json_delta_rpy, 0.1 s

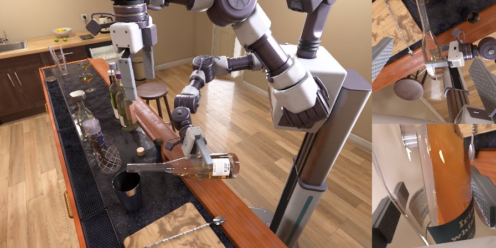R 340 341 128, -52 82 -24, 26 -11 -96, 78. L 500 365 423, 0 0 -100, 0 -100 0, 104. Camera 288 809 647, 19 -79 -59, -98 -22 -2

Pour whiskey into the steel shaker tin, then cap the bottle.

{"right": {"position": {"x": -1.3, "y": -0.3, "z": 0.9}, "rotation": {"roll": -0.4, "pitch": 1.0, "yaw": 0.0}, "grip": 0.66}}
